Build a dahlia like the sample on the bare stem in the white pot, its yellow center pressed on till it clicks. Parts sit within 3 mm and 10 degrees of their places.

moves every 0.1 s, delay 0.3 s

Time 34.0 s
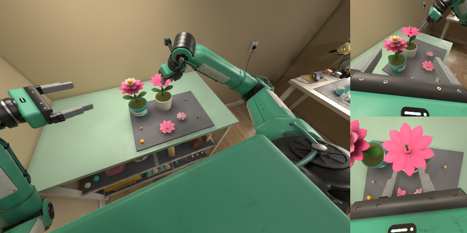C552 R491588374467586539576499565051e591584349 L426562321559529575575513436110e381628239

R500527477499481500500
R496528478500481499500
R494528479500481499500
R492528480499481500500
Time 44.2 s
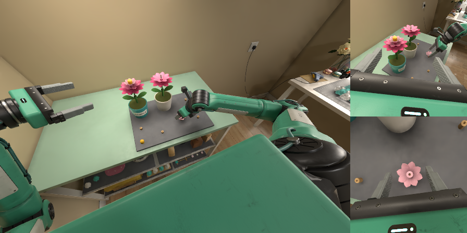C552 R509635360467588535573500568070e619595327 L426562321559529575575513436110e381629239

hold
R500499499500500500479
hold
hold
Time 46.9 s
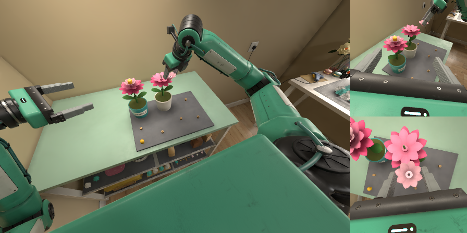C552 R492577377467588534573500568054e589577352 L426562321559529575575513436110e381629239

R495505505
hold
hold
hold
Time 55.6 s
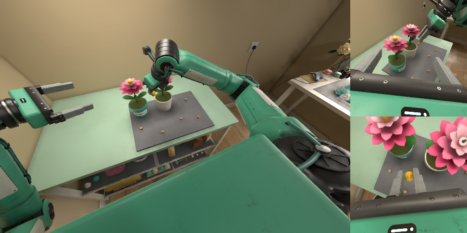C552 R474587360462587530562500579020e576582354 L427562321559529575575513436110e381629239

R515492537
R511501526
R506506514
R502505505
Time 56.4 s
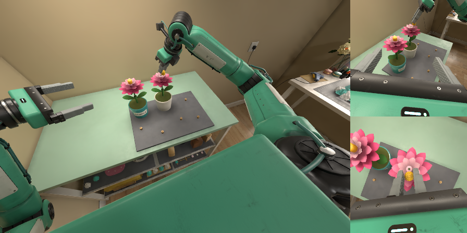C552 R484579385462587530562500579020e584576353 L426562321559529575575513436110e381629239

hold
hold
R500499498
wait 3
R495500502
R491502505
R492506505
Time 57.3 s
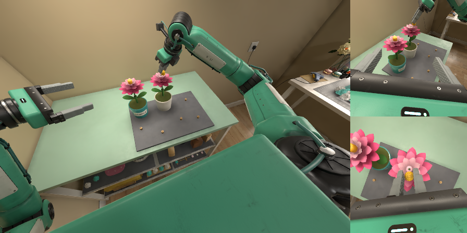C552 R484579385462587531562499579020e584576354 L427562321559529575575513436110e381629239

R495509503
R499509500
R500508499
R500506499
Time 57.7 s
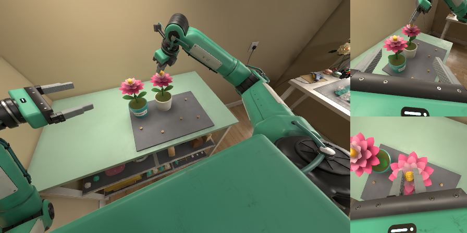C552 R481581387462587530562499579020e582577354 L427562321559529575575513436110e381629239

R500508499
R500510499
R500512499
R500512498
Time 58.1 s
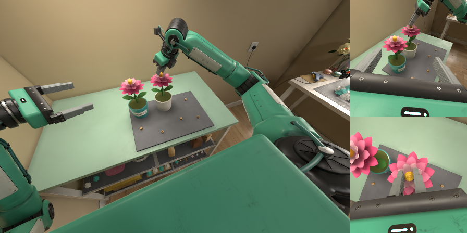C552 R481583388461587531562499579020e582578354 L426562321559529575575514436110e381629239

hold
hold
hold
R500505498
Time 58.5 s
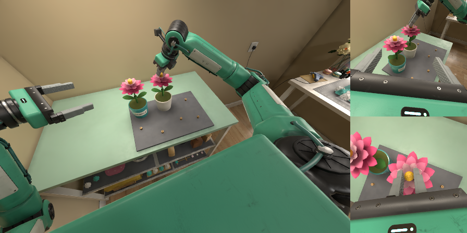C552 R481584388461586532562499578020e582579354 L426562321559529575575513436110e381629239

R500502498
R500500498
R500498498
R500497498
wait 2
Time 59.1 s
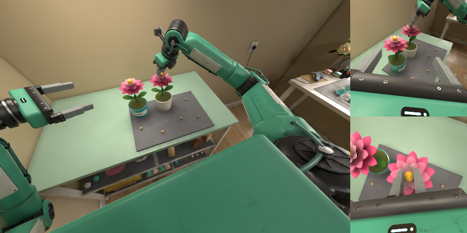C552 R481584388462587531562499579020e582579354 L426562321559529575575513436110e381629239

R500499498
hold
hold
hold
R500499499
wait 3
R500499499500500500510
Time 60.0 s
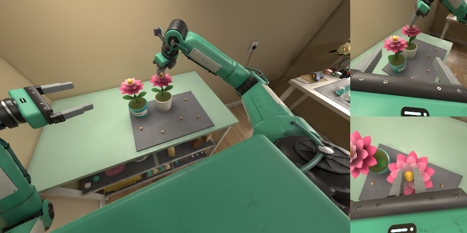C552 R481584388462587531562499579020e582578354 L427562320559529575575513436110e381629239

R500499499500500500506
hold
hold
R501497498
R501488498
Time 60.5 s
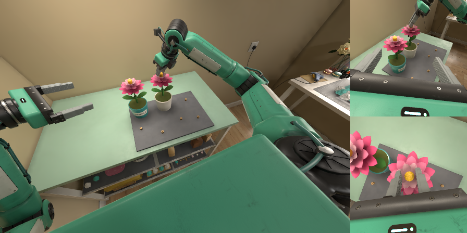C552 R481584388462587530562500579026e582578354 L427562321559529575575513436110e381629239

R503479496
R511476490
R520477483500500500524
R530479476
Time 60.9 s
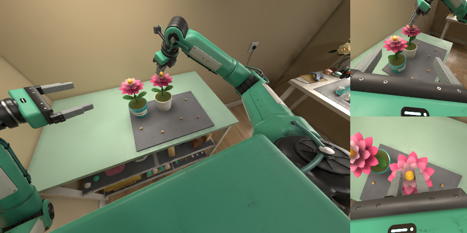C552 R481581388462587530562500579026e582578354 L427562321559529575575513436110e381629239

R534481472
R529485476
R519490484
R509495492
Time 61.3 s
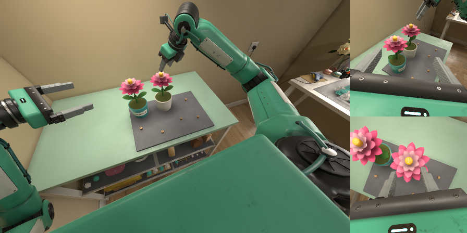C552 R490572380462587531562500579050e587574353 L427562320559529575575513436110e381629239

hold
hold
hold
hold
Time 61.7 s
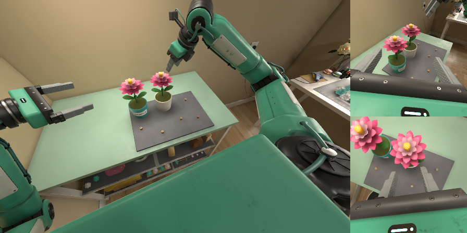C552 R497568374462587531562500579050e595572351 L426562321559529575575513436110e381629239

hold
hold
hold
hold
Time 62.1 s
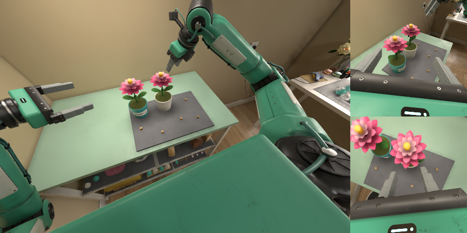C552 R497568374462587530562500579050e595572351 L426562321559529575575513436110e381629239

hold
hold
hold
hold
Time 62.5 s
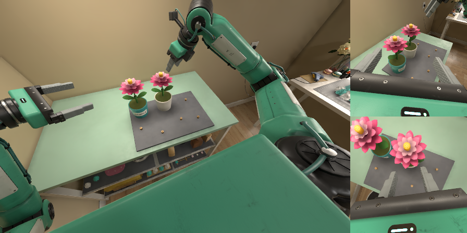C552 R497568374462587530562500579050e595572351 L426562321559529575575513436110e381629239

done
